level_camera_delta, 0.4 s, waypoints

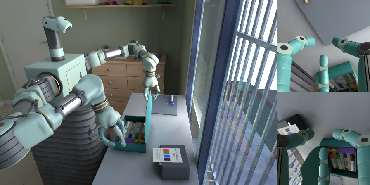R -86 468 537, 34 94 -5, -55 24 80, 39, tips 0 -28 146, 24 14 146, -24 14 146. L 63 532 1020, 0 100 0, 99 0 -17, 37, tips 0 27 147, 23 -13 147, -23 -13 147. Base. Camera 626, -1 44 90, 100 2 0

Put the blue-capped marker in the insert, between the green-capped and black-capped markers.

R500500500500500500501t500500500i500500500m500500500 L655518598501501500499t500500500i500500500m500500500 B500500500
